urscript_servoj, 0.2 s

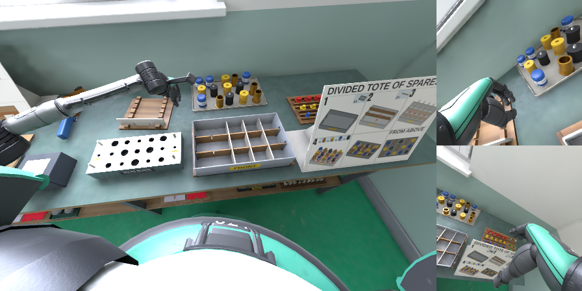R joints 10 124 32 102 117 -79 28, 418 -310 527, 0 0 -100, 100 0 0, 96, tips 15 -12 123, 21 106 124, 4 106 125, -13 107 122, -28 104 102. L joints 60 59 -67 109 32 -70 69, 551 253 108, 9 2 -100, -96 -25 -9, 13, tips 15 -33 124, 24 -61 125, 6 -61 125, -10 -40 66, -21 -39 60. Torso joints 281. Base. Head 8 53. Camera 109 10 521, 52 9 -85, 14 -99 -1
servoj([0.1713, 2.1624, 0.5521, 1.7872, 2.0349, -1.3825, 0.4884]) # right
rq_move(0) # right
set_thumb([0.015, -0.012, 0.123]) # right
set_index([0.021, 0.106, 0.124]) # right
set_middle([0.004, 0.106, 0.125]) # right
set_ring([-0.013, 0.107, 0.122]) # right
set_little([-0.028, 0.104, 0.102]) # right
servoj([1.0519, 1.0279, -1.1759, 1.9016, 0.5637, -1.2188, 1.2112]) # left
rq_move(221) # left
set_thumb([0.015, -0.033, 0.124]) # left
set_index([0.024, -0.061, 0.125]) # left
set_middle([0.006, -0.061, 0.125]) # left
set_ring([-0.010, -0.040, 0.066]) # left
set_little([-0.021, -0.039, 0.060]) # left
set_torso([0.281])
set_base([0.000, 0.000, 0.0000])
set_head([0.1437, 0.9302])

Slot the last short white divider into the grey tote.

servoj([0.1724, 2.1619, 0.5522, 1.7878, 2.0348, -1.3834, 0.4887]) # right
servoj([1.0130, 1.1644, -1.1407, 1.9215, 0.6243, -1.1681, 1.1934]) # left
rq_move(220) # left
set_thumb([0.015, -0.032, 0.124]) # left
set_index([0.024, -0.060, 0.125]) # left
set_ring([-0.010, -0.040, 0.067]) # left
set_little([-0.021, -0.039, 0.059]) # left
set_base([0.000, 0.000, -0.0001])
